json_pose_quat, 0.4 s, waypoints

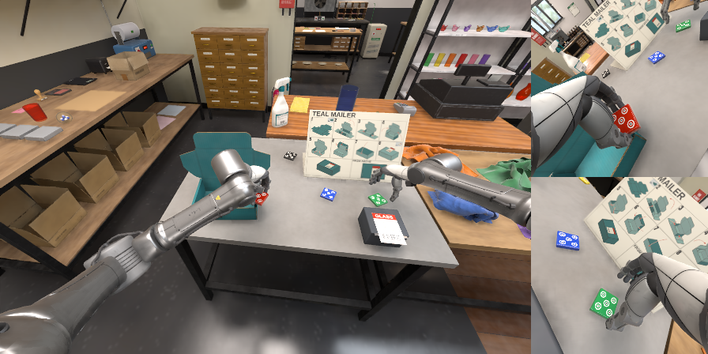R 738 -435 62, 2 2 -100, 91 40 3, 84, tips 10 1 134, 25 101 135, 6 101 135, -11 101 131. L 634 49 123, 3 -2 -100, -89 45 -3, 50, tips 12 -12 134, 25 -78 136, 7 -79 136, -11 -79 131. Base. Head 3 42. Camera 140 2 663, 73 4 -68, 5 -100 0
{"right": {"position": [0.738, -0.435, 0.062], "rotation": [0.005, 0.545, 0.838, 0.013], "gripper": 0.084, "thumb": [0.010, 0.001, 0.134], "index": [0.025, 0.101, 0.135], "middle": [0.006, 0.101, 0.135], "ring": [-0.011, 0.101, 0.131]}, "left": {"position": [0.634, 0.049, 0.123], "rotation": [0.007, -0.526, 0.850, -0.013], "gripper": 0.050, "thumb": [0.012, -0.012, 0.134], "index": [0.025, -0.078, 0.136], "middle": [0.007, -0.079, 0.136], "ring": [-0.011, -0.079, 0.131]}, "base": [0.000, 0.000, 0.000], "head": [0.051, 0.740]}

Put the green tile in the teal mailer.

{"left": {"position": [0.671, 0.210, 0.121], "rotation": [0.010, -0.701, 0.713, -0.008], "gripper": 0.036, "thumb": [0.013, -0.041, 0.129], "index": [0.024, -0.064, 0.132], "middle": [0.006, -0.069, 0.133], "ring": [-0.011, -0.074, 0.131]}}
